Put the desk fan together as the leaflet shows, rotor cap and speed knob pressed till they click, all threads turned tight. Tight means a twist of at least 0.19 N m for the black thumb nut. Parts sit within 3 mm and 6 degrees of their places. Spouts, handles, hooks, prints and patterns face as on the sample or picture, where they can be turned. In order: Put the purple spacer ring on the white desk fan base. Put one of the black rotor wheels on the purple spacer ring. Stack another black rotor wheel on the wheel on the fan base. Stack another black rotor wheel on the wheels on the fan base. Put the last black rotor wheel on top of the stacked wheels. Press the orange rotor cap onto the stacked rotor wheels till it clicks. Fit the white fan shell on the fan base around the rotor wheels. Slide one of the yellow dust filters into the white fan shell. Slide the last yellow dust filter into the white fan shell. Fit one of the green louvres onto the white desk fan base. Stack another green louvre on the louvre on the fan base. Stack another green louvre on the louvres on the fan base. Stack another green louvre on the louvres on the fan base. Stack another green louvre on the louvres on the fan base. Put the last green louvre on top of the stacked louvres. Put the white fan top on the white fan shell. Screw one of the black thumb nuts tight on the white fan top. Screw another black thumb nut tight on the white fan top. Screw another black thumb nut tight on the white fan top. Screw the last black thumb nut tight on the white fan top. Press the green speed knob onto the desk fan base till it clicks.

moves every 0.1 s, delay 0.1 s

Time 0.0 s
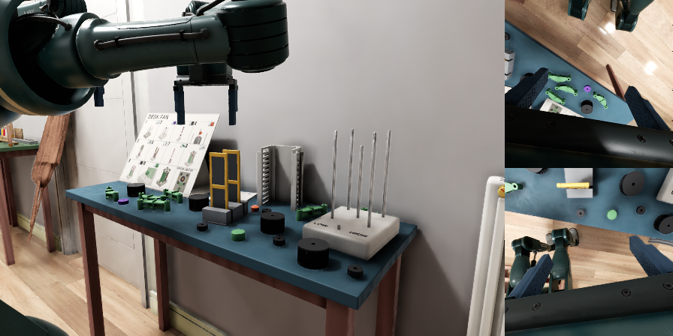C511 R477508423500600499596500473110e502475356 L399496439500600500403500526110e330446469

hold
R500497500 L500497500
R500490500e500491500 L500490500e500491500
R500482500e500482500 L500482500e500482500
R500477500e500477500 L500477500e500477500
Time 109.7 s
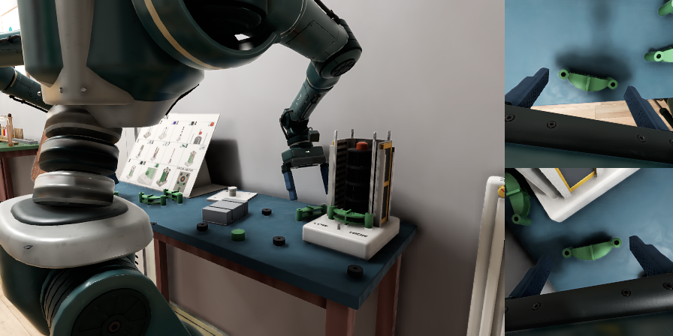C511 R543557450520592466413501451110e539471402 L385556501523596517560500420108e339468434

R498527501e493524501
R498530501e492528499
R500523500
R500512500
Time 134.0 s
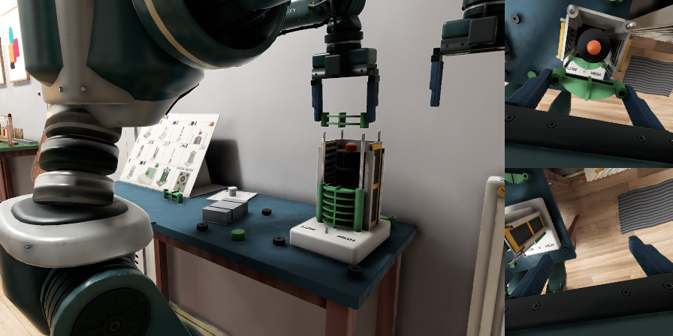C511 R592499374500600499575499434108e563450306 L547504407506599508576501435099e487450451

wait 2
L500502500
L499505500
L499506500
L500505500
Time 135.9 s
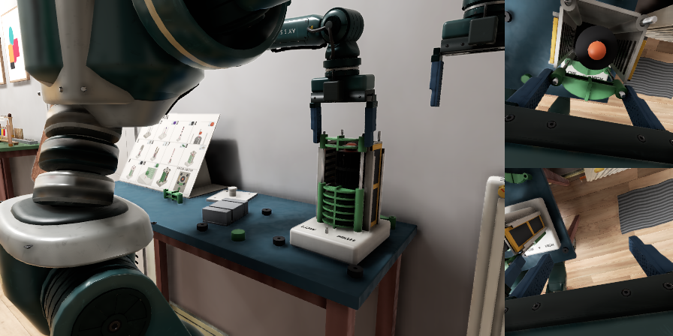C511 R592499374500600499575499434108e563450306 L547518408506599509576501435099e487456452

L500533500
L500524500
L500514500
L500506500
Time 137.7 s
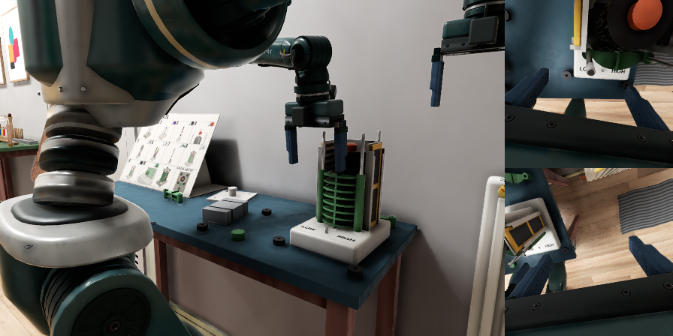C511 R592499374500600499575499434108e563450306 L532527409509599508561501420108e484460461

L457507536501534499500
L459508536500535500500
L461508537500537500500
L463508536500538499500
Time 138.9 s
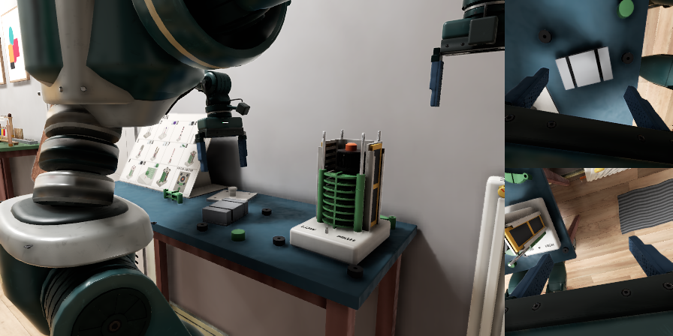C511 R592499374500600499575499434108e563450306 L482537453508599487416500446108e421460500

L464510535499540499500
L463510536499539500500
L462511537499538501500e464502493
L461512538499537501500e467500492
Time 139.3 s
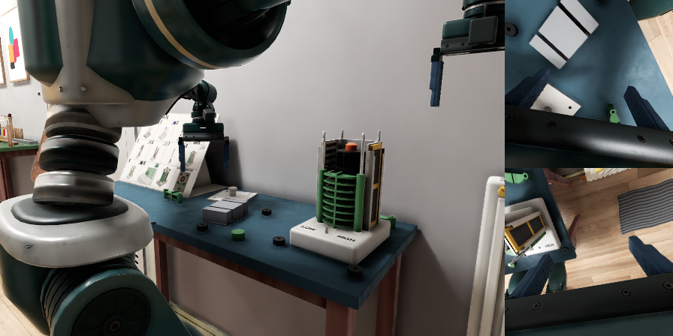C511 R592499374500600499575499434108e563450306 L466542468500598482400500500108e401462499

L461513539499536500500
L460515540499535500500
L460519540500532501500
L462521539500529501500
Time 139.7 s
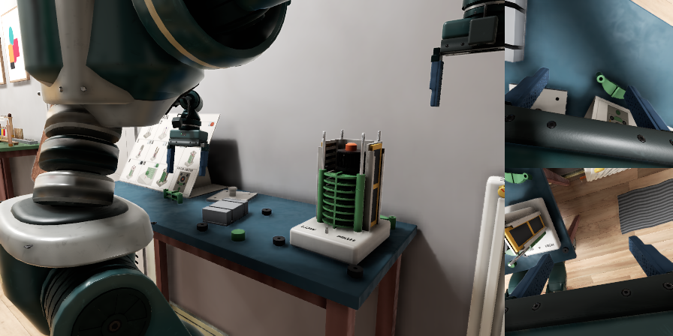C511 R592499374500600499575499434108e563450306 L449548485490598482413500549108e387463494

L472520529500521501500
L485517515500512500500
L494510506
L498503502501502500500
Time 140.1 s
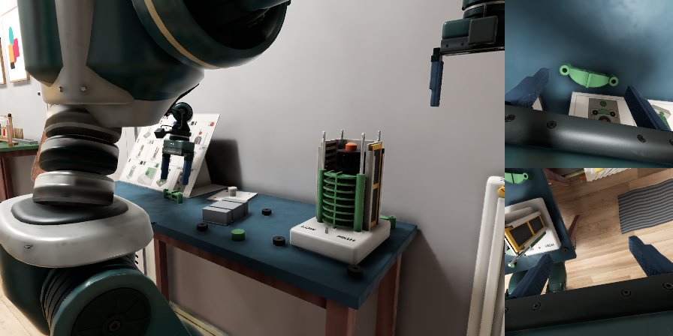C511 R592499374500600499575499434108e563450306 L438556495485598485429500570108e382466492

hold
hold
L501500500
hold
L501508500
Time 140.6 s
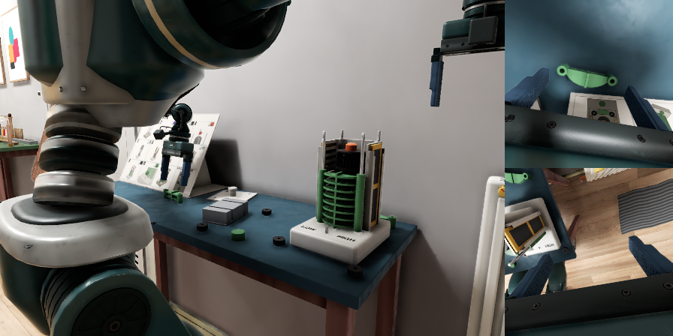C511 R592499374500600499575499434108e563450306 L438556495485598486429499571108e382466492

L501522500499499500500
L500529499
L500526499
L500517500
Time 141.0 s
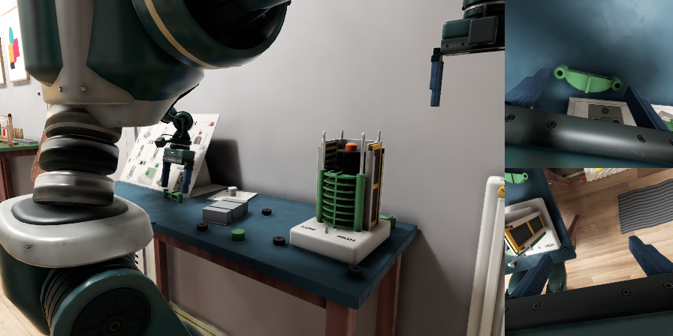C511 R592499374500600499575499434108e563450306 L438563495485598485429500570108e385468494

hold
hold
hold
L500500500
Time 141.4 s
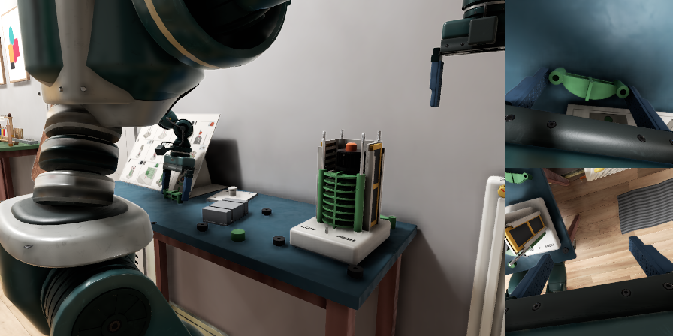C511 R592499374500600499575499434108e563450306 L438568495485598485429500570108e387469494

L500500500500500500488
hold
hold
hold
hold
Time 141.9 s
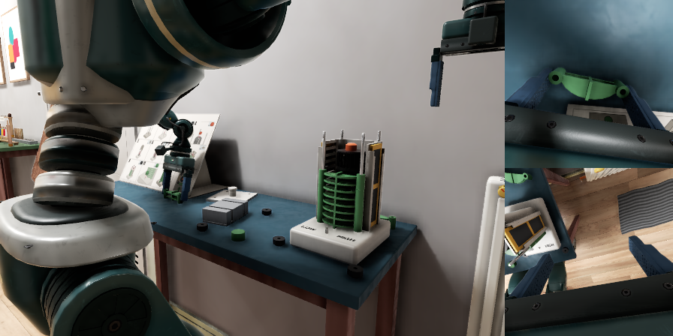C511 R592499374500600499575499434108e563450306 L438568495485598485429500570100e387469494

hold
L503488498500498500500
L507476494500495500500
L518467484500488500500
L530463474500480501500
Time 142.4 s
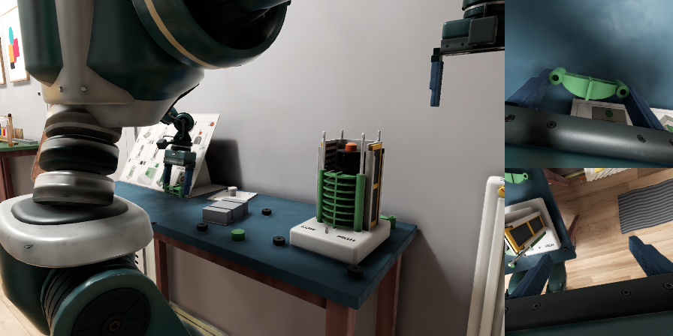C511 R592499374500600499575499434108e563450306 L441561493486598484425500566099e386468494

L536465469500475501500
L538468467500472500500
L538470467500470500500
L537472468500468500500
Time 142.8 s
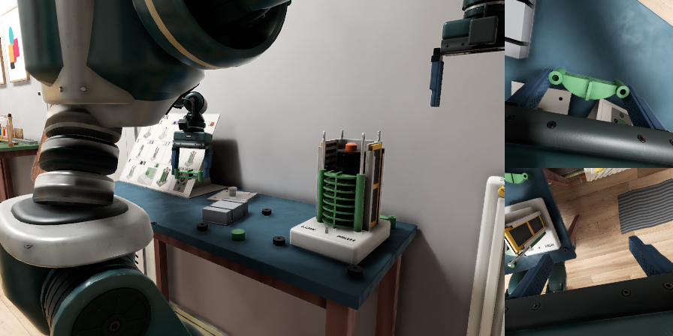C511 R592499374500600499575499434108e563450306 L456546480492598481406499533099e390465496

L538473469500467500500e524489507
L537474469500466499500e526487506
L537475470500465499500
L536476470499464500500
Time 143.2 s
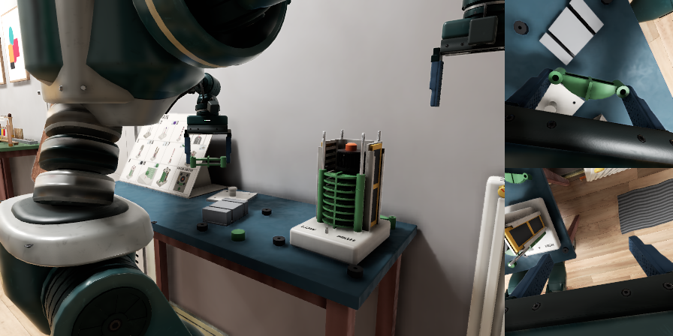C511 R592499374500600499575499434108e563450306 L473535467503598481401500485099e401461499

L536476471499464500500
L536477471500463500500
L536477472500463500500e543483497
L535477472500463500500e544479494
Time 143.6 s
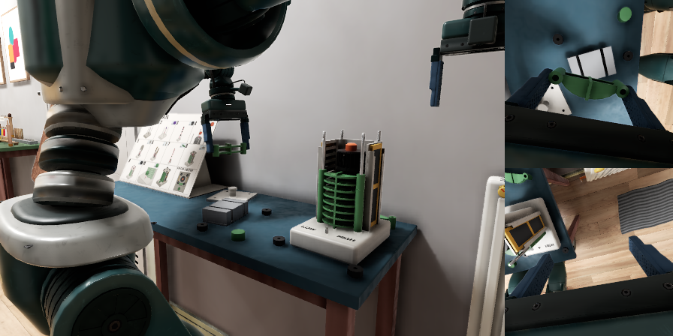C511 R592499374500600499575499434108e563450306 L489524454512598485423500437099e416457500

L536477472500463499500e547479489
L535478472500464499500e547479485
L535478472500464500500
L536478471500464500500
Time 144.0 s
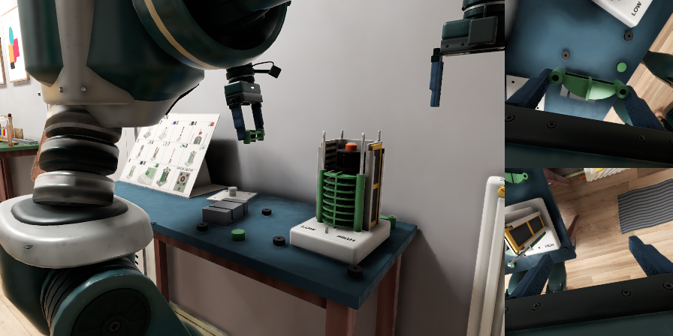C511 R592499374500600499575499434108e563450306 L504515442519598494466501406099e436448496

L537479470500464500500
L536480470500465499500
L537480469500466499500
L539481468500467500500e541482456
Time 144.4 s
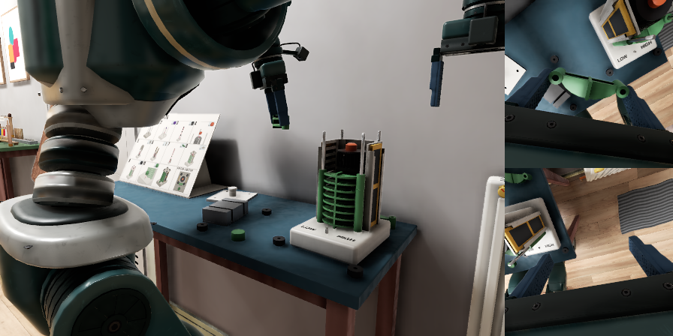C511 R592499374500600499575499434108e563450306 L520505429520598505518501402099e457439483

L540483467500469500500
L540487465500471499500
L541497464500473499500
L539508467500476499500
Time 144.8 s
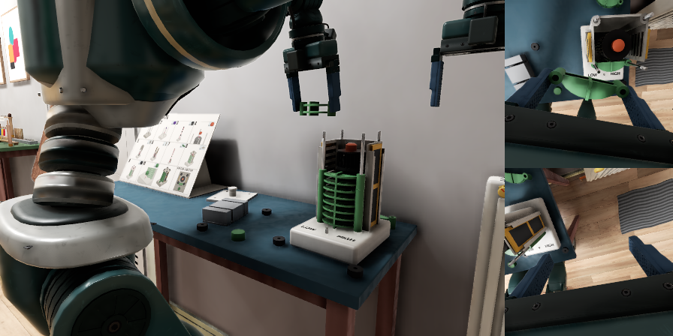C511 R592499374500600499575499434108e563450306 L537499415516598513559501419099e475434463

L526515478500483499500
L513517490500490499500
L504512498
hold
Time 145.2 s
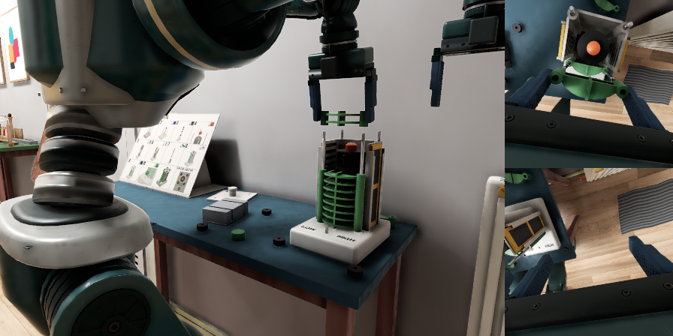C511 R592499374500600499575499434108e563450306 L547505407513598516576501435099e485438447

hold
hold
L500501501500500500500
L500503502500499500500
L500504502
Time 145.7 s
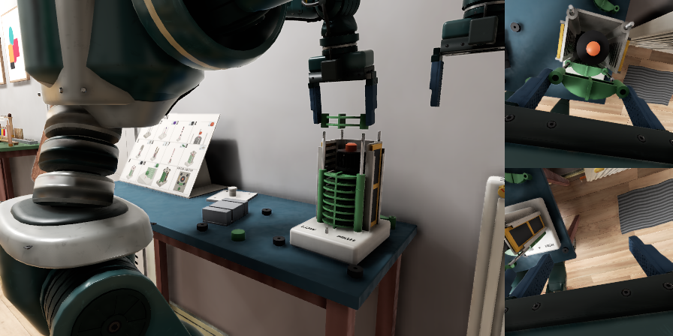C511 R592499374500600499575499434108e563450306 L547505407513598516575501434099e485439447

L500504501501499500500
L500504500
L500505500
L500506500
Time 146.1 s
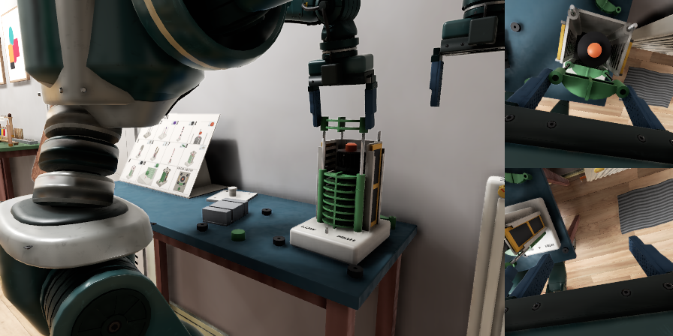C511 R592499374500600499575499434108e563450306 L547507407513598517576501435099e485439447

L500504500
hold
L500500500
hold
hold
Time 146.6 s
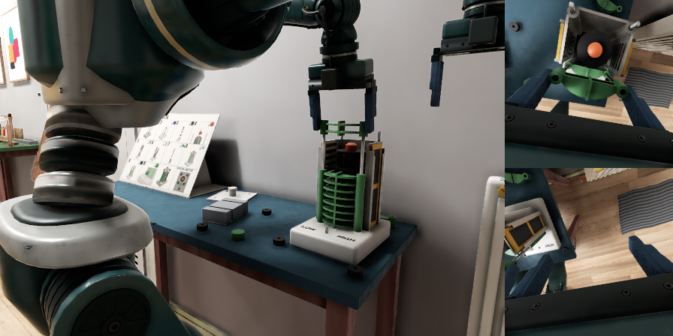C511 R592499374500600499575499434108e563450306 L547509407513598517576501435099e486440447

L500504500
L500512500
L500520500
L500525500
L500528500
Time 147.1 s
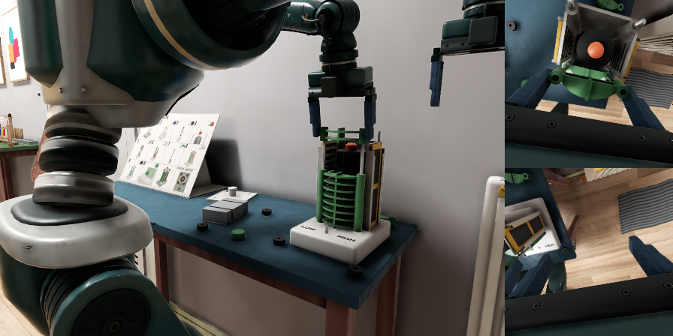C511 R592499374500600499575499434108e563450306 L547513407513598517576501436099e486442447

L500530500
L500525500
L500516500
L500507500
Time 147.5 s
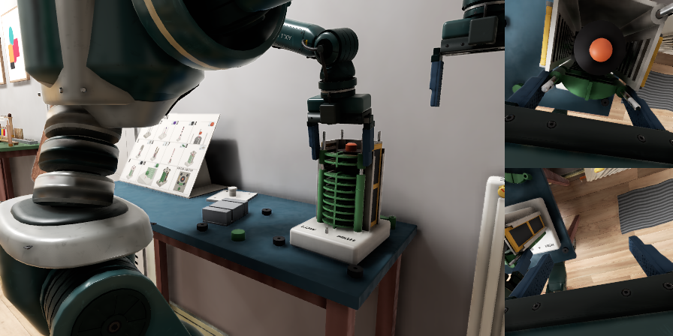C511 R592499374500600499575499434108e563450306 L547525407513598518576501436099e488448446

hold
hold
L500500500500500500510
L500500500500500500509
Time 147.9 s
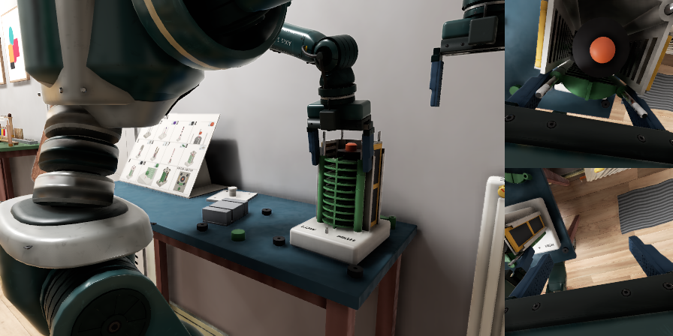C511 R592499374500600499575499434108e563450306 L547527407513598518576501436099e489449446

hold
hold
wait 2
R498502513499505501460 L492494491
R495505527499510501460 L482487485500501500500
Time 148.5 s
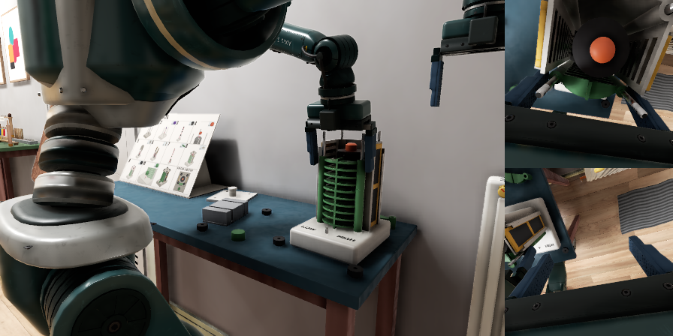C511 R592499374500600499575499434108e563450306 L547527407513598518576501436108e489449446

R492508542498518502460 L469482496499505501500
R490510551497525503460e512486549 L459482515498509502500
R489514555497530504460e510488554 L458490534497512503500
R489518554498534505460 L461498548496514504500
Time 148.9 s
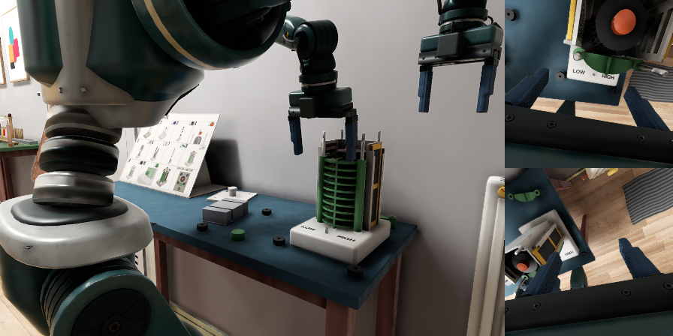C511 R589502390496600496556499417078e568446321 L536521406513598516572501430108e484442453

R490522549499535506500 L466505554497516504500
R491525547499536506500 L469507556497517504500
R491529544500537506500 L471509556497517505500
R492533541501537505500 L472510557497518506500
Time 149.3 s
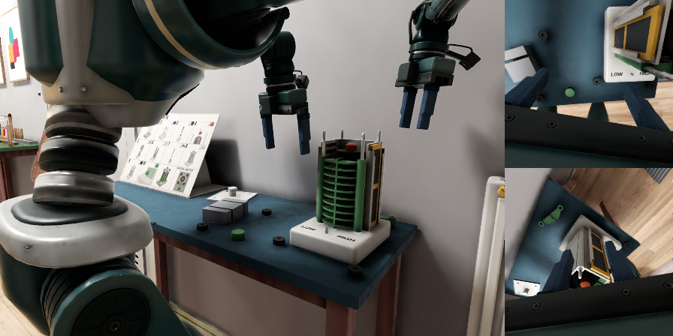C511 R584511412487599497509498400042e570447342 L520521428511599508554501416108e467441476

R493538536502537505500 L473511557498518505500
R494542532503536505500e500519520 L473511557499517505500e454508528
R496547527503536505500e500521515 L473512557499515505500e456508522
R497550522504534505500e500523510 L475513557499514504500e458510518
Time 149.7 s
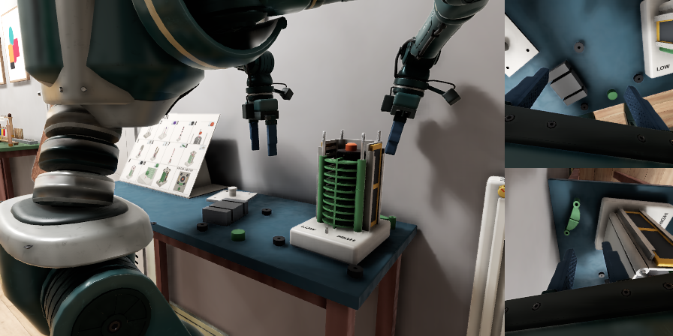C511 R581528428481598508456498410038e570454354 L508526452505600502531501405108e447446491

R499556516504531504500 L475517557499511503500e459512515
R499556512504528502500 L475519557500508503500
R500545506503520501500 L476523556
R501529502502512501500 L477527553
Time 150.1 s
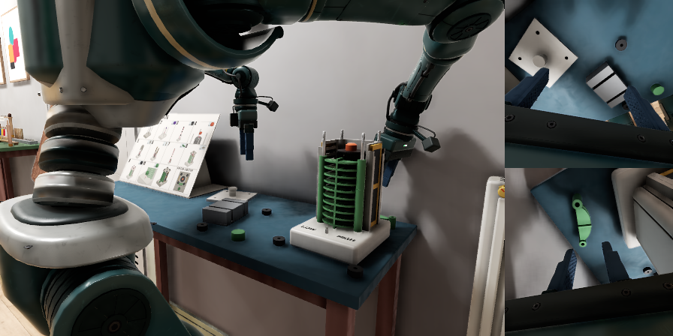C511 R579550436482596521421499439038e569465359 L496533477500600500515500401108e430451498

R501513500 L479536548501501500500
R500504500 L482541540
L489536526
L495525512
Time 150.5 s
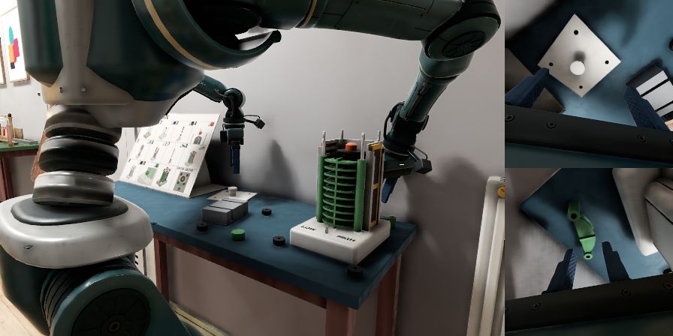C511 R579558436484596525415499448038e569469360 L487547497499600500513500401108e420459500

L499513503
hold
hold
hold
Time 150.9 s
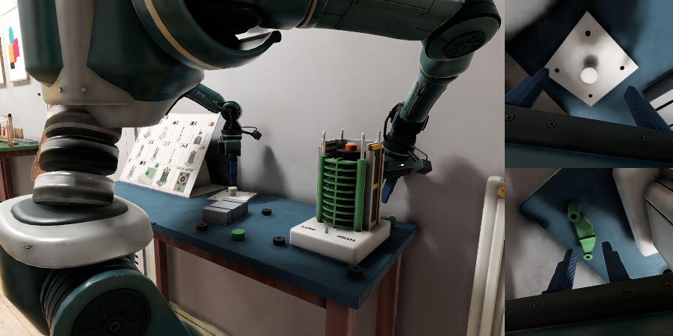C511 R579558436484596525415499448038e569469360 L485554500499600501513501401108e420463500

hold
R501510500501500499500
R501521501
R501524501
R500519501
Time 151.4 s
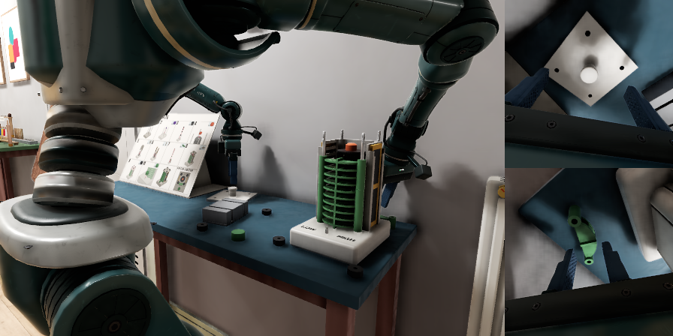C511 R580562436485596525415500448038e569472360 L485554500499600501513501401108e420463500

R500510500
hold
hold
R500500500500500500483
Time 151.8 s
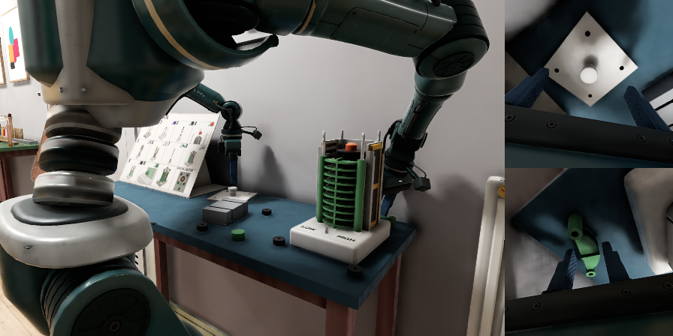C511 R580567436485596525415500448038e568476362 L485554500499600501513501401108e421463500

R500500500
hold
hold
hold
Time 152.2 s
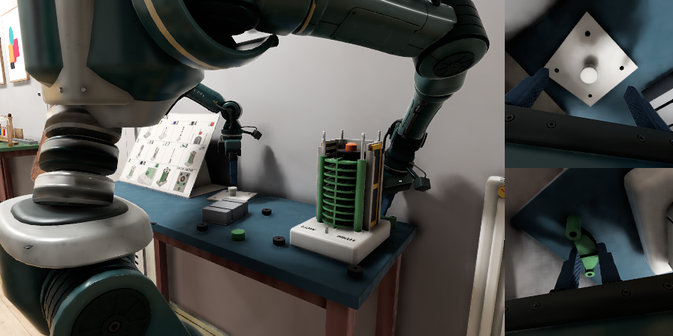C511 R580567436485596525415500448024e568476362 L485554500499600501513501401108e421463500

hold
R500488500
R500474500
R500458499500498500500 L500500500
R500447498500497500500
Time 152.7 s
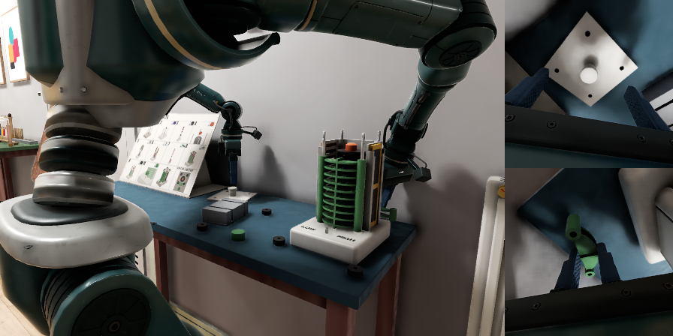C511 R580560436485596525415500447024e569472360 L485554500499600501513501401108e421463500

R500441498500496500500e503465487
R499441496499495500500
R499442494499495500500
R499442493500495501500
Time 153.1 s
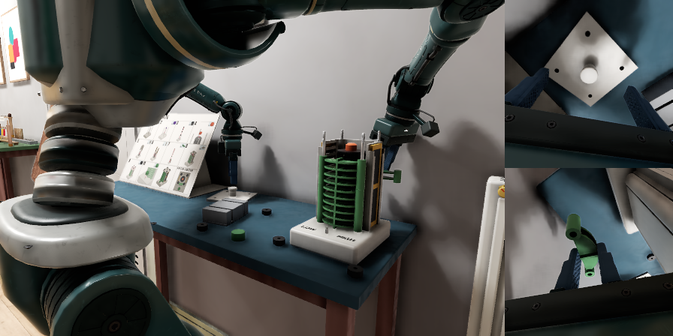C511 R580535435484596524418501442024e570459355 L485554500499600501513501401108e421463500

R500444489500494501500
R499446485500494500500
R498451475500494500500e497476475
R497459465499494500500e497481467
